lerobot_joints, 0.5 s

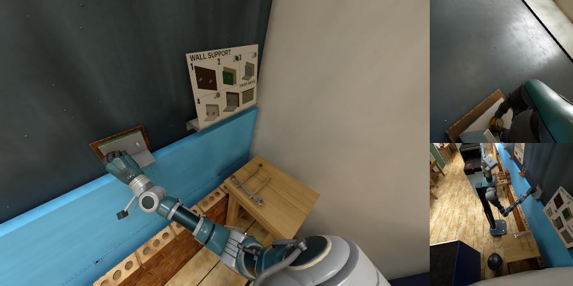R joints 20 4 -32 94 58 16 -73, 645 71 1155, 99 13 -8, 3 38 93, 1, tips 1 35 122, 18 58 125, 7 45 63, -11 43 56, -22 42 51. Torso joints 810. Base. Head -32 40. Camera 124 -45 1542, 65 -40 -64, -53 -85 0
{"j1.pos": 19.9, "j2.pos": 3.7, "j3.pos": -32.1, "j4.pos": 93.9, "j5.pos": 57.5, "j6.pos": 15.5, "j7.pos": -73.4, "grip.pos": 1, "thumb_x.pos": 1.2, "thumb_y.pos": 35.1, "thumb_z.pos": 122.2, "index_x.pos": 18.4, "index_y.pos": 57.7, "index_z.pos": 125.1, "middle_x.pos": 6.5, "middle_y.pos": 44.6, "middle_z.pos": 62.8, "ring_x.pos": -10.5, "ring_y.pos": 42.7, "ring_z.pos": 55.9, "little_x.pos": -22.0, "little_y.pos": 41.6, "little_z.pos": 50.8, "t1.pos": 810.4, "forward.pos": 0.0, "left.pos": 0.0, "turn_left.pos": 0.0, "pan.pos": -31.9, "tilt.pos": 40.0}

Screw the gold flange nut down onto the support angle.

{"j1.pos": 25.1, "j2.pos": 10.2, "j3.pos": -29.4, "j4.pos": 101.6, "j5.pos": 42.7, "j6.pos": -19.4, "j7.pos": -87.1, "grip.pos": 12, "thumb_x.pos": 3.8, "thumb_y.pos": 26.0, "thumb_z.pos": 123.3, "index_x.pos": 16.0, "index_y.pos": 65.1, "index_z.pos": 125.5, "middle_x.pos": 6.5, "middle_y.pos": 44.6, "middle_z.pos": 64.8, "ring_x.pos": -10.5, "ring_y.pos": 41.7, "ring_z.pos": 56.9, "little_x.pos": -21.5, "little_y.pos": 41.3, "little_z.pos": 51.1, "t1.pos": 810.5, "forward.pos": 0.0, "left.pos": -0.1, "turn_left.pos": 0.0, "pan.pos": -31.8, "tilt.pos": 40.0}
